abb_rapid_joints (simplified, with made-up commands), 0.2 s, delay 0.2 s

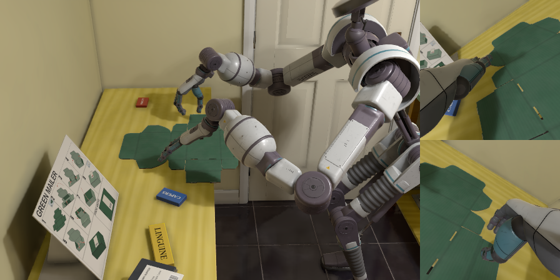R joints 67 34 -25 105 37 -92 32, 778 -229 863, -10 9 -99, 99 0 -10, 49, tips 22 23 153, 29 93 154, 6 92 154. L joints 77 42 -46 111 41 -88 48, 752 170 862, -9 -4 -100, -100 1 9, 35, tips 73 -128 92, 37 -177 119, 6 -189 126. Torso joints 390. Base. Camera 700 1724 1902, 0 -85 -52, -100 1 -1
T_ROB_R: MoveAbsJ [67.1,34.2,-24.8,105.4,36.8,-92.2,32.4], v10, fine, tool0;
T_ROB_R: g_MoveTo 49.4;
T_ROB_R: Set_thumb [21.6,22.7,153.2];
T_ROB_R: Set_index [29.5,92.8,154.4];
T_ROB_R: Set_middle [5.5,92.3,154.5];
T_ROB_L: MoveAbsJ [77.3,41.6,-45.7,110.6,40.5,-87.9,47.9], v10, fine, tool0;
T_ROB_L: g_MoveTo 34.9;
T_ROB_L: Set_thumb [73.0,-128.0,91.6];
T_ROB_L: Set_index [37.5,-177.2,119.2];
T_ROB_L: Set_middle [6.3,-189.5,125.8];
Set_torso [390.1];
Set_base [0.0,0.0,0.0];

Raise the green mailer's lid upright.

T_ROB_R: MoveAbsJ [68.4,29.3,-19.5,93.7,43.8,-82.2,29.1], v300, fine, tool0;
T_ROB_R: g_MoveTo 37.7;
T_ROB_R: Set_thumb [21.7,27.6,153.2];
T_ROB_R: Set_index [29.4,86.0,154.4];
T_ROB_R: Set_middle [5.5,84.5,154.4];
T_ROB_L: MoveAbsJ [72.4,41.6,-49.5,123.3,30.1,-90.2,57.1], v300, fine, tool0;
T_ROB_L: g_MoveTo 35.4;
T_ROB_L: Set_thumb [72.8,-127.8,91.8];
T_ROB_L: Set_index [37.6,-176.8,119.9];
T_ROB_L: Set_middle [6.4,-189.7,125.5];
Set_torso [389.2];
